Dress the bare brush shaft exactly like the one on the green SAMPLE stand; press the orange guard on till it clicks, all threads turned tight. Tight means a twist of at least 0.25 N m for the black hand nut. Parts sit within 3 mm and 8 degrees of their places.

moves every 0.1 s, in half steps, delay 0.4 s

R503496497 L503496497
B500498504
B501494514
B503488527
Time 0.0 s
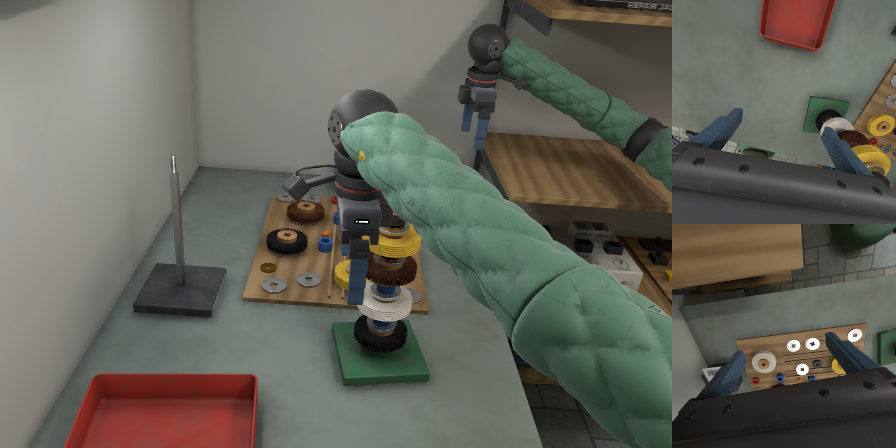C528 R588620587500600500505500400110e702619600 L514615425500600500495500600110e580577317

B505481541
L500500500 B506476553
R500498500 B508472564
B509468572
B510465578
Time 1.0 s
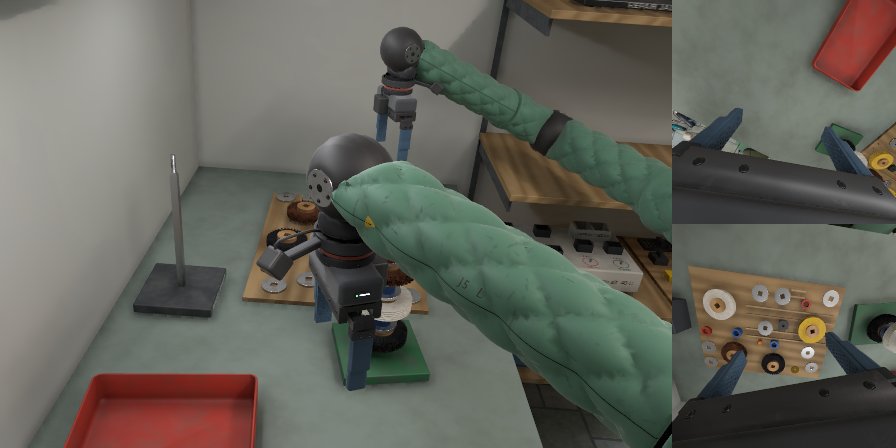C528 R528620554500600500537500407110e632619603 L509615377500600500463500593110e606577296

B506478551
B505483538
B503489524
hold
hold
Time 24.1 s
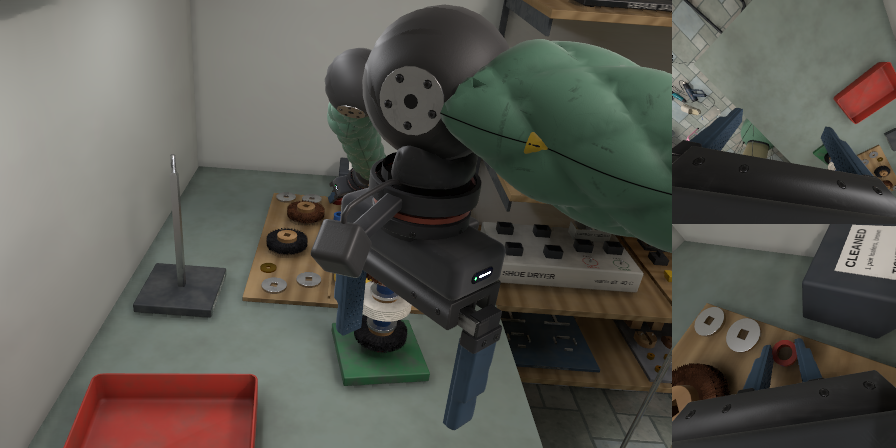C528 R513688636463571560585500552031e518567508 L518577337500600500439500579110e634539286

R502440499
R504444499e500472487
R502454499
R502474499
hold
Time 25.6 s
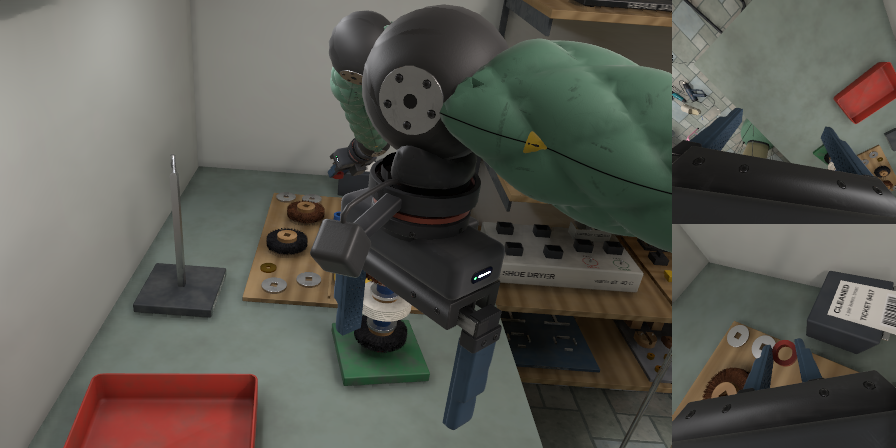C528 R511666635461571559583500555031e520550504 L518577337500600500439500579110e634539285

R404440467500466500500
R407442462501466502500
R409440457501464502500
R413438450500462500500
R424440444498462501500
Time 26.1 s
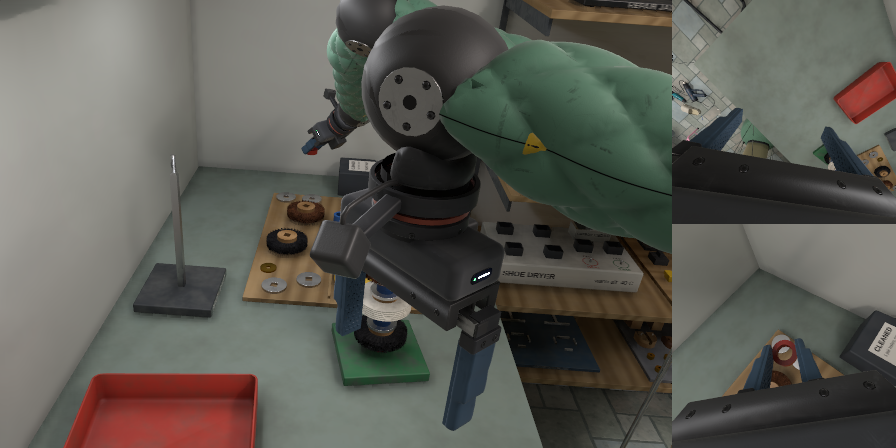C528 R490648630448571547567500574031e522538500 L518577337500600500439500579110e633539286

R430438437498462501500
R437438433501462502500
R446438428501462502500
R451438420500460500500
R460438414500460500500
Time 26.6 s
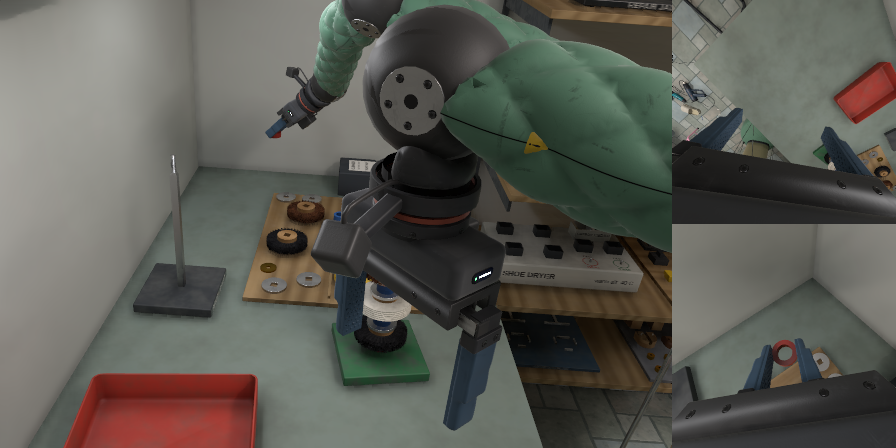C528 R465632616435571526537500593031e524528495 L518577337500600500439500579110e634539285

R469440411498462501500
R476440407498462501500
R485440401500460500500
R493440399500460500500
R500442396498462501500e514470459
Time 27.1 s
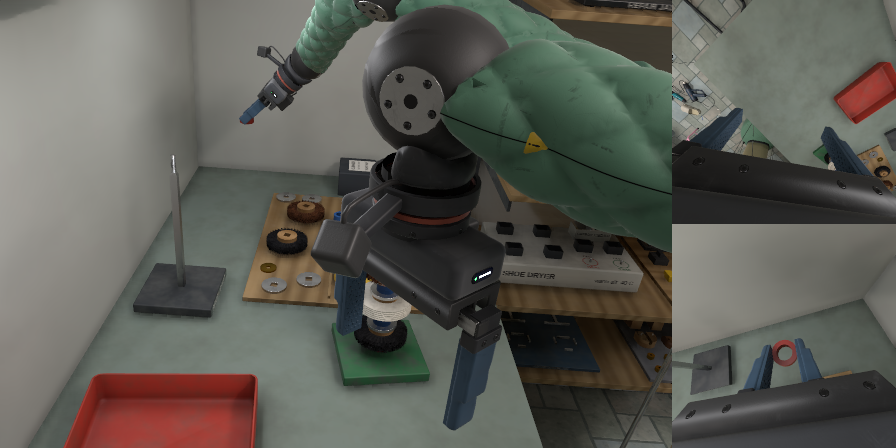C528 R451618596429571503504499600031e527520487 L518577337500600500439500579110e634539285

R506446394498464501500e515470459
R507446392498464501500e515472452
R507448390500464500500e513478447
R500452390500466500500e512484447
R491458389499468498500e512490447
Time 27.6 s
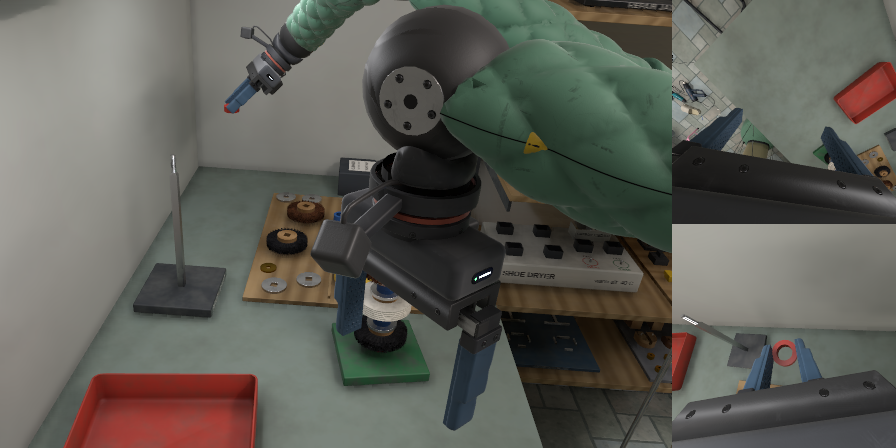C528 R448605574432571482474500596031e530512478 L518577337500600500439500579110e634539285

R478470393499472498500
R467482404500476500500
R462502420498480501500
R464518438498486501500
R477532464e481532494
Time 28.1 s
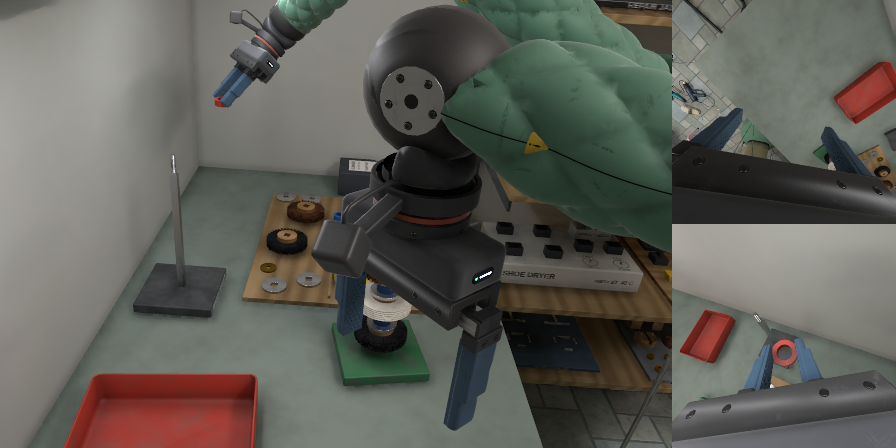C528 R447592543441571461444500583031e537503462 L518577337500600500439500579110e633539286

R488536479500498500500
R499530492
R502522495
R504508499501500502500
hold
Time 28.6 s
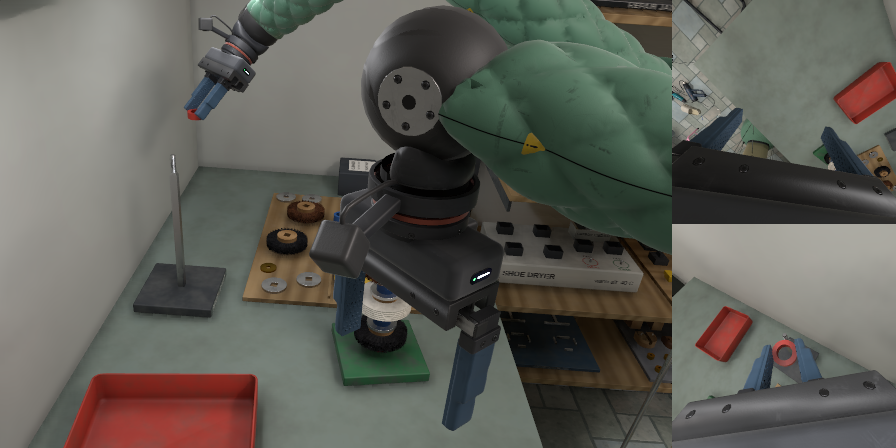C528 R438597527447571453434501575031e535507458 L518577337500600500439500579110e633539286

R503496501
hold
hold
hold
R491500486
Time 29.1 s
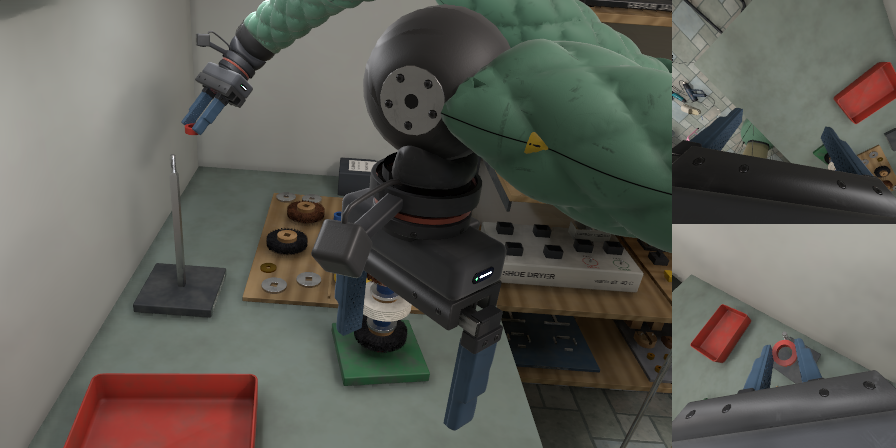C528 R438601526447571453434500575031e534508457 L518577337500600500439500579110e634539286

R476504474
R467510467
R468514469
R474512475e484530497
R484510484
R496506493
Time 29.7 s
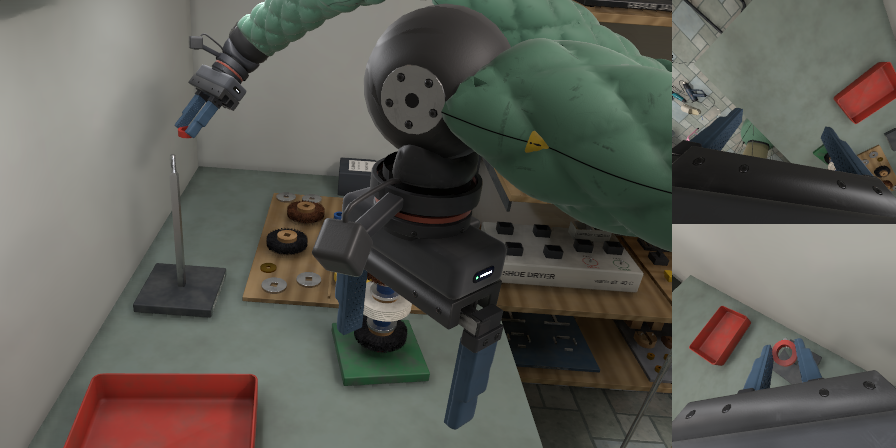C528 R433603522447571453434500575031e533511456 L518577337500600500439500579110e633539286

R501506496
R504504499
R504502499
R504500501
R503500501
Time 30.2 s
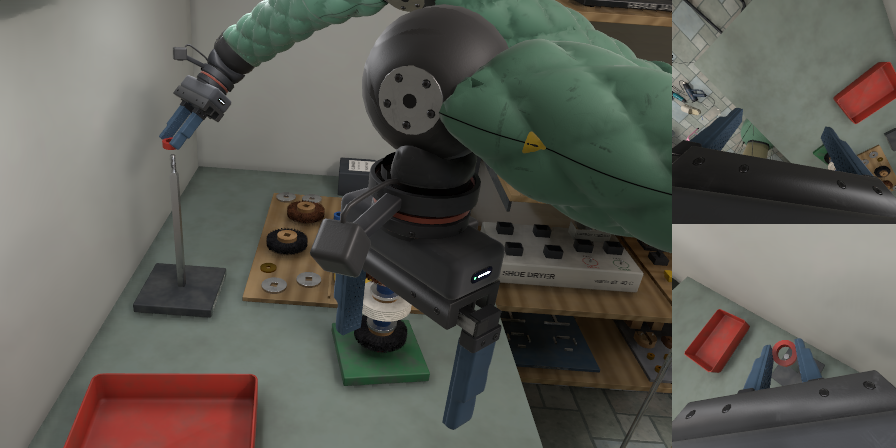C528 R429607518447571453434500575031e531513455 L518577338500600500439500579110e634539286

hold
hold
R504494499
hold
hold
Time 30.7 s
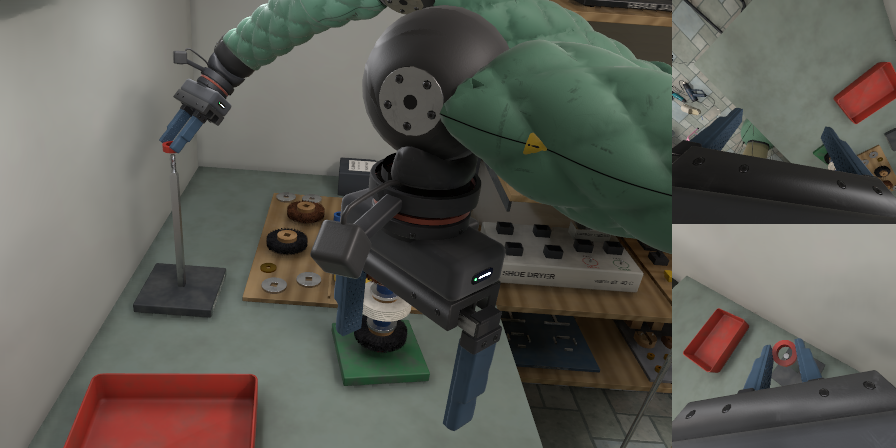C528 R428608518447571453434500575031e531514455 L518577337500600500439500579110e633539286

hold
R504504499
R506514498
R506520498
R504522501
R504526501
R504534499
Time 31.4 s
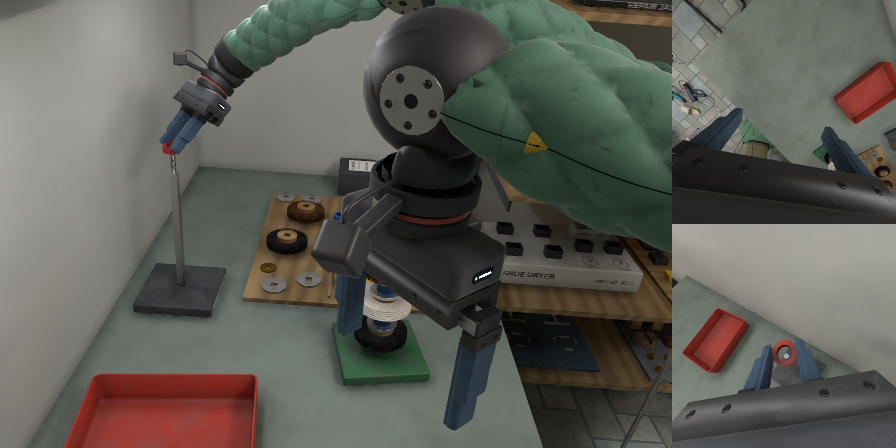C528 R429610518447571453434500575031e531515455 L518577337500600500439500579110e633539286

R504534499e482534508
R504532499e484532510
R504530501
R504536499
R504546499
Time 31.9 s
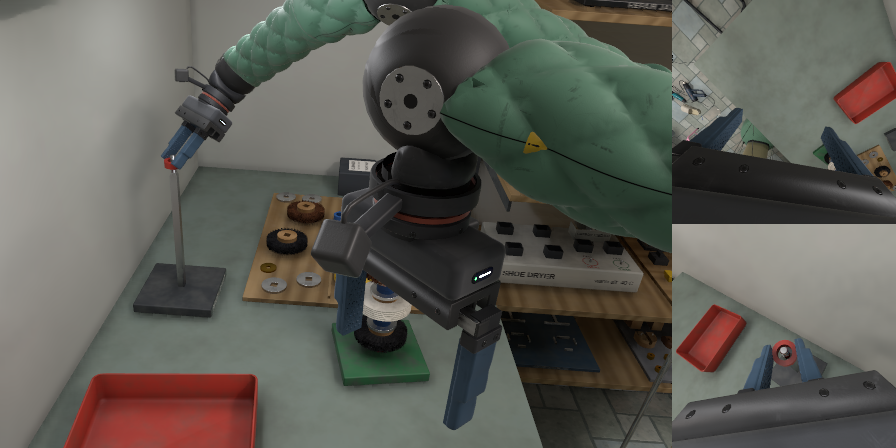C528 R429618518447571453434500575031e528519455 L518577337500600500439500579110e633539286

R504562499
R504578499e472564516
R504590499e470570519
R504594499e472576516
R504596499e472582518
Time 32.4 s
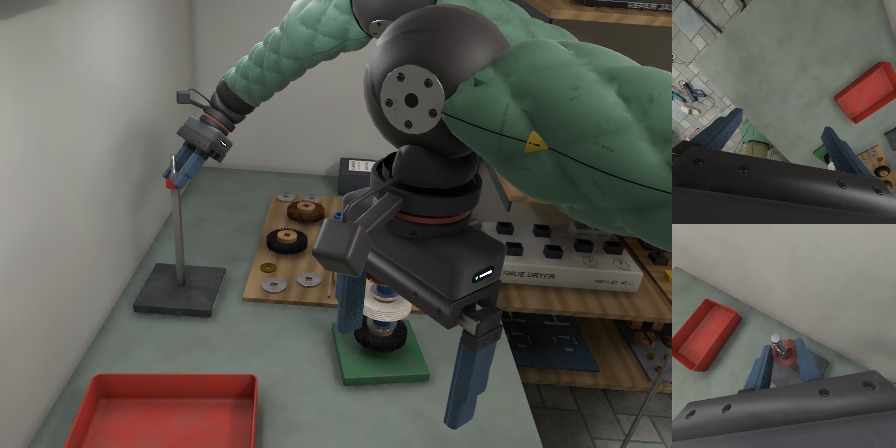C528 R429628518447571453434500575031e526524456 L518577337500600500439500579110e634539286

R504596499e475582515
R504594499e477582519
R502590499e479580520
R504588499
R504580499
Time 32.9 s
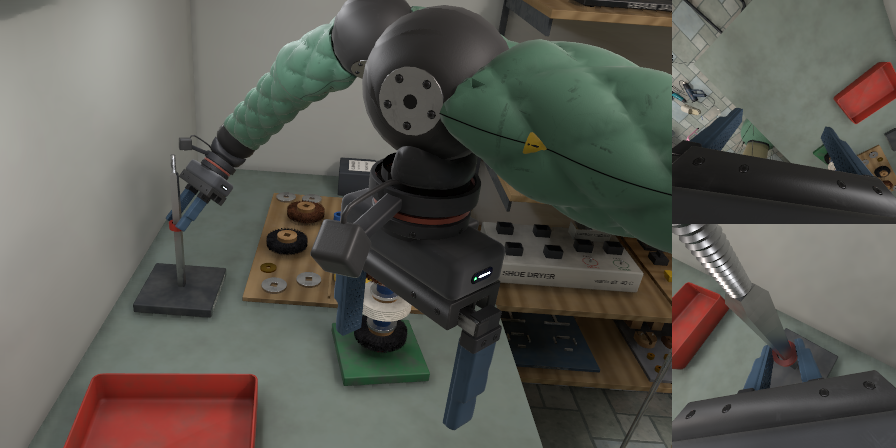C528 R429655518447571453434500575031e520541461 L518577337500600500439500579110e634539286

R504570499
R504556499
R504542499
R504530499
R504518499e495548498
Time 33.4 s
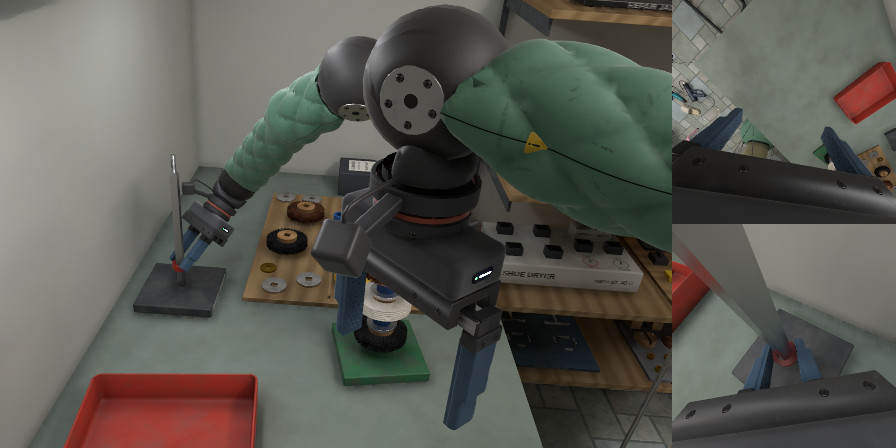C528 R429678518447571453434500575031e516556465 L518577337500600500439500579110e634539285

Re497542491
R504500499
hold
hold
R502496499500500500500
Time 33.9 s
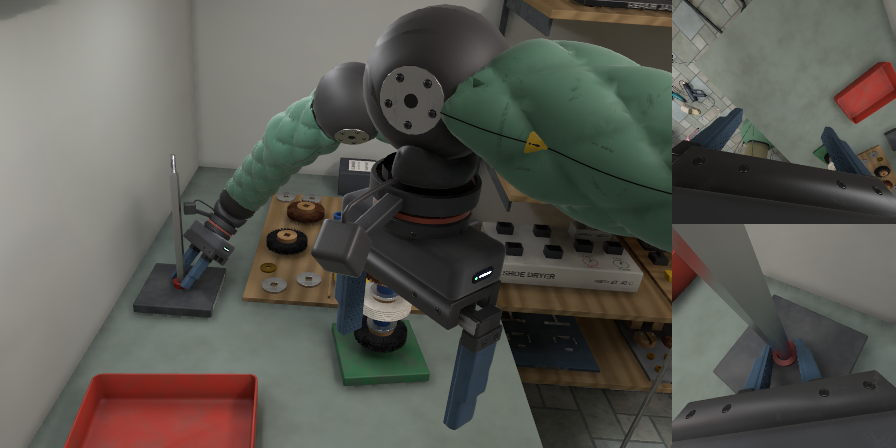C528 R429685518446570453434500575031e515564465 L518577337500600500439500579110e634539285

hold
hold
hold
hold
hold
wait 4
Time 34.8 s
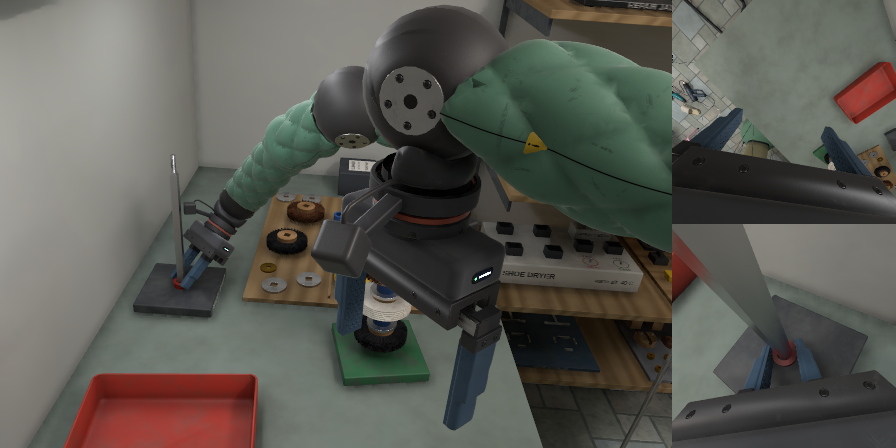C528 R429685518446570453434500575031e515564465 L518577337500600500439500579110e634539286

hold
hold
hold
R504496499500500500515
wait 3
R503494501
hold
R508488506
R520476514
R534458526
R548440536
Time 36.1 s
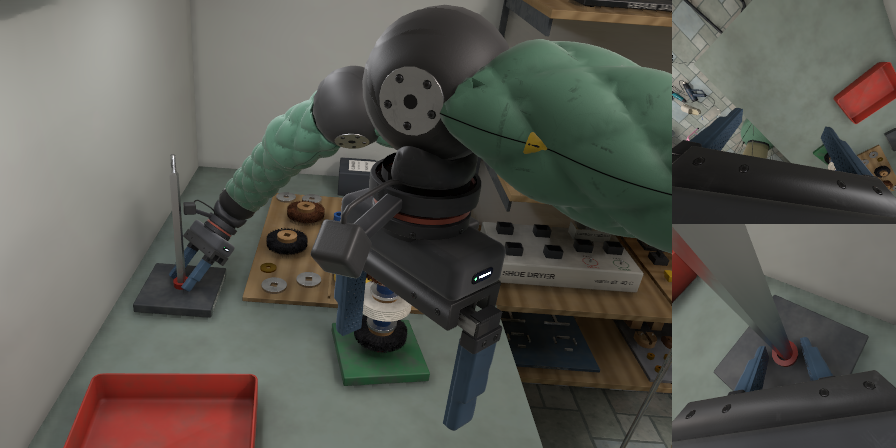C528 R429685518447570453434500575046e515564464 L518577337500600500439500579110e634539285

R562430540500496500522
R577430535500492500500e506458506
R592440521500486500500
R606456502500484500500
R612470487499482498500
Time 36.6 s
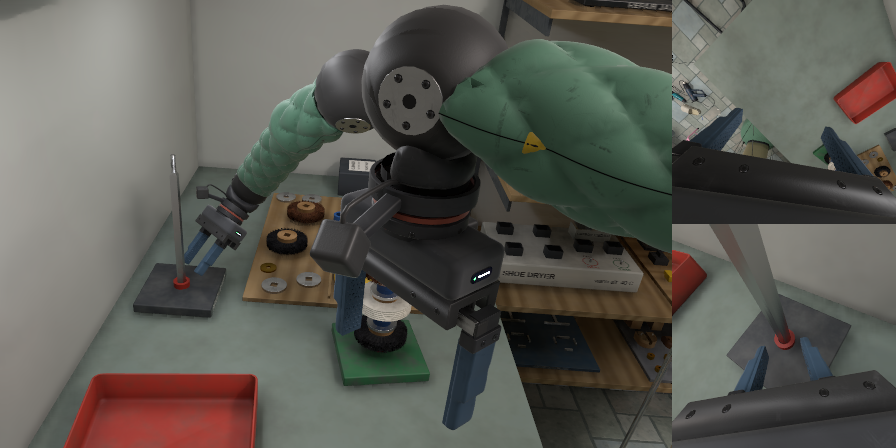C528 R436676524447570453434500575046e516558465 L518577337500600500439500579110e634539285

R612476482499482498500
R600486484500482500500e502494489
R585506488500484500500
R559528492499488498500
R535542497499492498500
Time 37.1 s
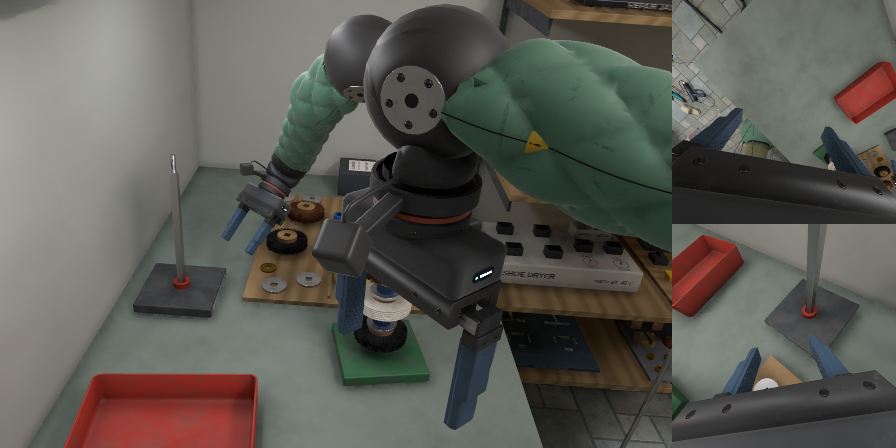C528 R464664525453571447425500566068e519545462 L518577337500600500439500579110e634539286

R516542497
R508532497
R506518498
R504504499
hold
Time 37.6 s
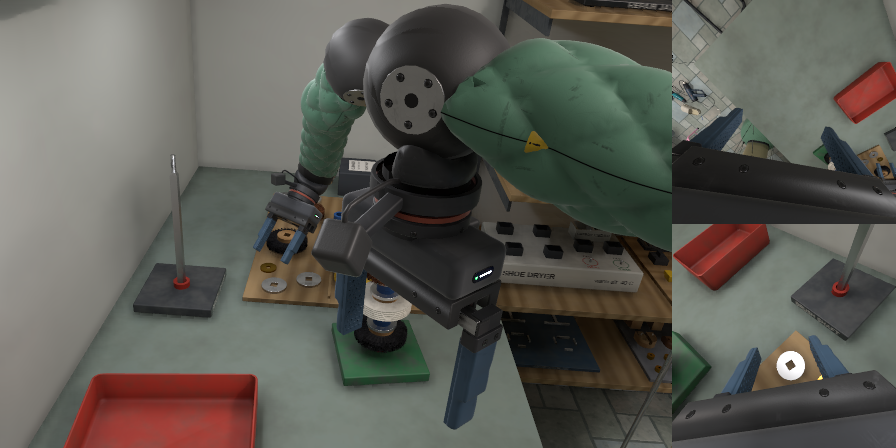C528 R477671524459571443419500559068e518549462 L518577338500600500439500579110e633539286

hold
R503498501
hold
hold
R503496501
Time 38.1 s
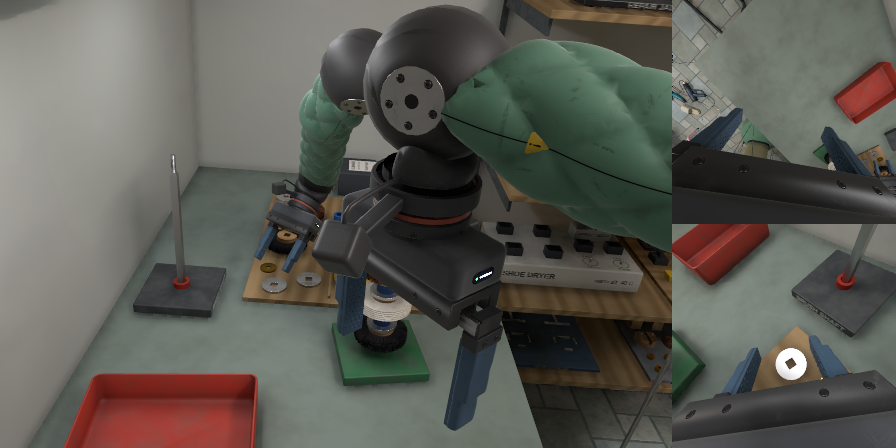C528 R477674523459571443419500559068e517551463 L518577337500600500439500579110e634539285

R503496501
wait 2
R506516504
R509534508
R508544506
R504538501
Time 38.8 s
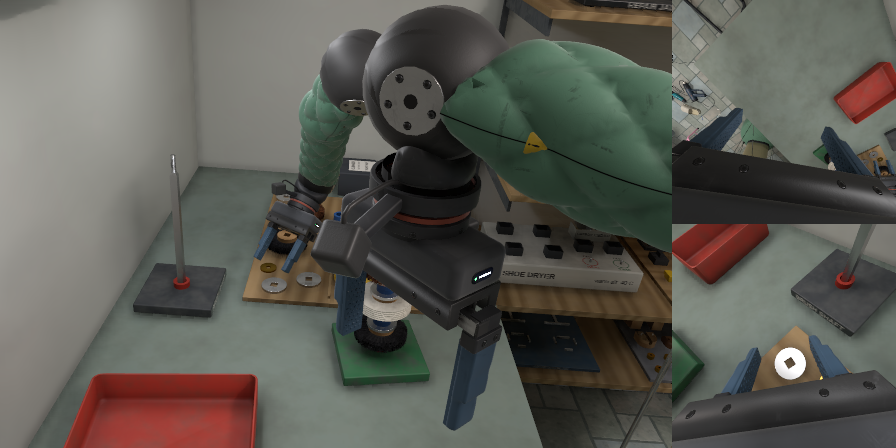C528 R477675524459571443419500559068e517551463 L518577337500600500439500579110e634539286

R504532499
R504526501
R504516499
R503510501
hold
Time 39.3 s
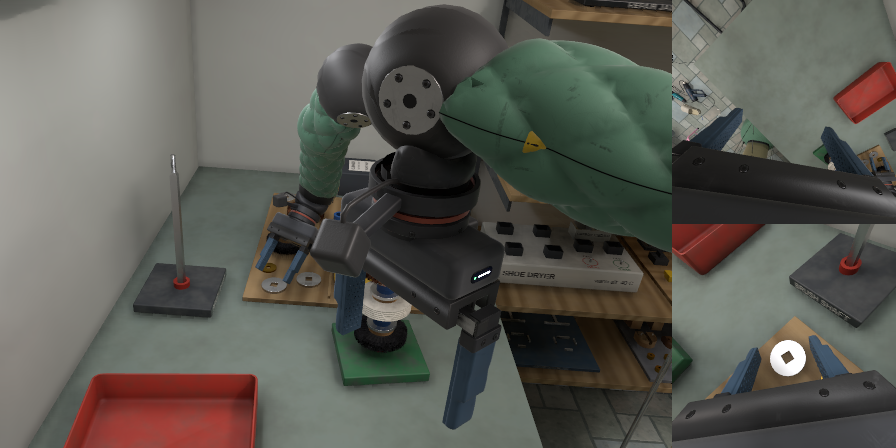C528 R478684525459571443419500559068e516558466 L518577338500600500439500579110e633539286

hold
hold
R504496499501500502460
R504496499501500502460
R502496499500500500460
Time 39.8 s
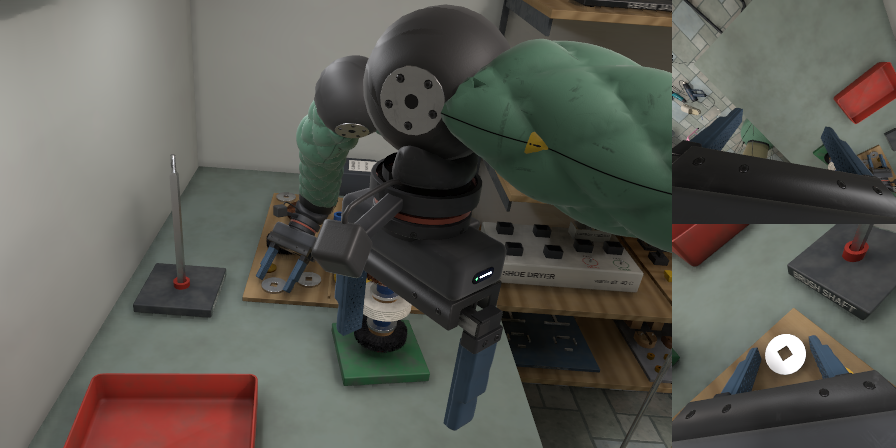C528 R478688525459571443419500559068e515561467 L518577337500600500439500579110e633539286

R502496499500500500460
R502496499500500500490
R504496499500500500490
R502488499500500500490
R503474501e501490497
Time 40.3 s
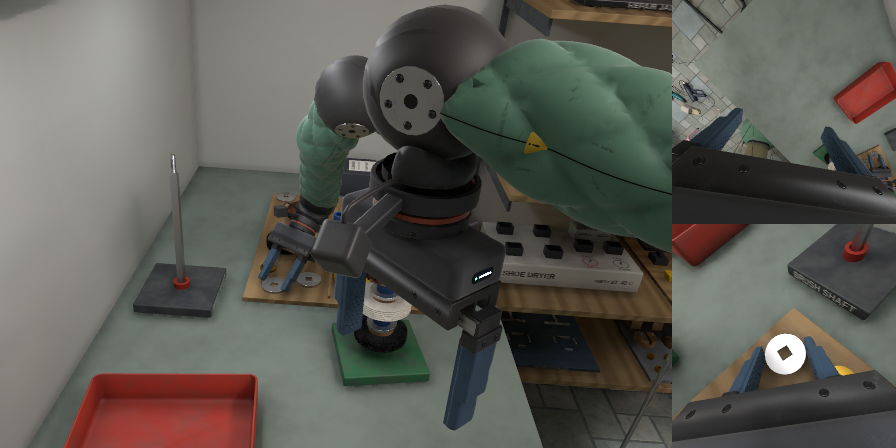C528 R478688525458571443419500559055e515561467 L518577337500600500439500579110e633539286

R503458501
R504444501
R504440499
R504450499
R502466499
R503482501
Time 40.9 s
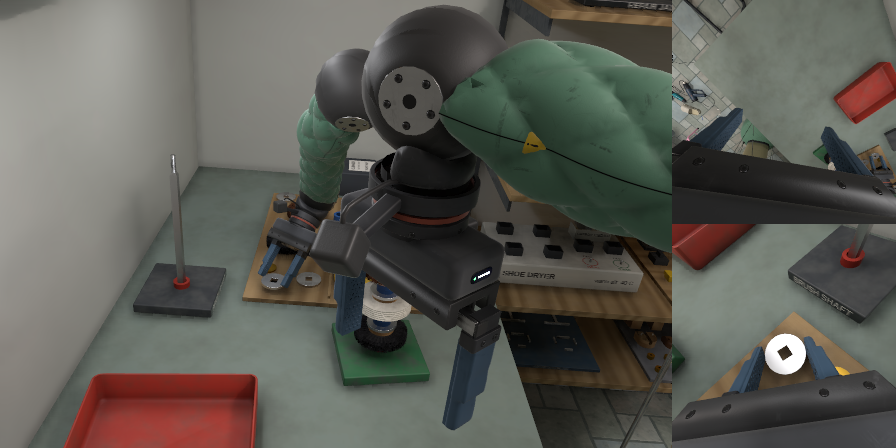C528 R478683525458571443419500559055e516555466 L518577337500600500439500579110e634539285

hold
R502496499
hold
hold
hold
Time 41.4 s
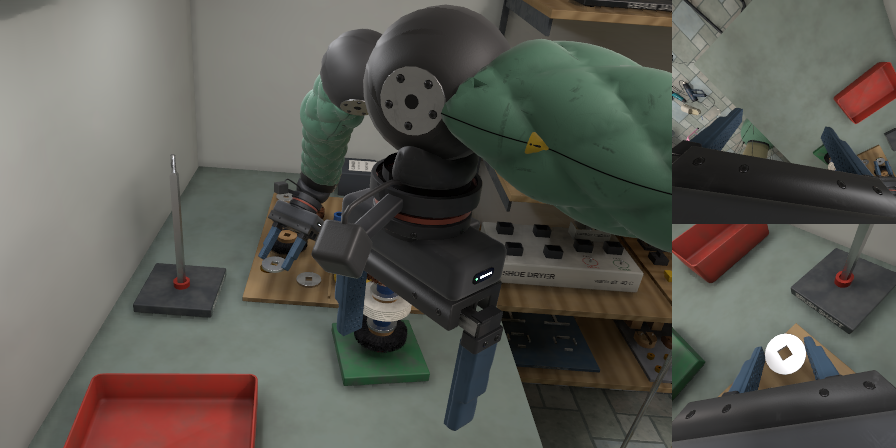C528 R478674525458571443419500559055e517551464 L518577337500600500439500579110e633539286

R504494499
R504494499
hold
hold
R502474499
